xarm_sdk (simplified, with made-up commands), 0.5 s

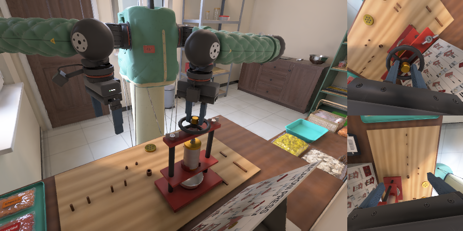R 754 -320 316, 0 0 -100, -92 -40 0, 110. L 802 -69 300, 0 1 -100, 75 67 0, 31. Base. Camera 1212 -306 571, -81 33 -49, 36 93 3
right.set_servo_cartesian([753.7, -319.8, 316.2, 179.8, 0.1, -66.6])
right.set_gripper_position(850)
left.set_servo_cartesian([801.9, -68.5, 300.1, 180.0, -0.5, 131.7])
left.set_gripper_position(237)
base.move(0.0, 0.0, 0.0)

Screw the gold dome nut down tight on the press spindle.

right.set_servo_cartesian([753.6, -320.0, 316.3, 179.9, 0.1, -66.6])
left.set_servo_cartesian([801.5, -68.3, 300.2, 179.9, -0.2, 173.0])
base.move(0.1, 0.0, 0.0)
